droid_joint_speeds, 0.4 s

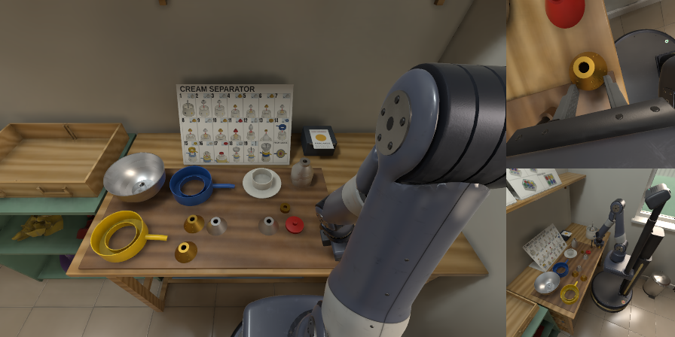R joints 7 24 131 -40 29 -60, 292 -98 28, -1 -32 -95, -100 0 1, 44. Torso joints 436. Base. Head 0 48. Camera 19 154 680, 67 0 -74, 0 -100 0

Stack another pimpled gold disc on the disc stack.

[0.00, 0.01, 0.00, -0.01, 0.00, 0.00, 0.33, 0.000, 0.000, 0.000, 0.000, 0.00, 0.00]
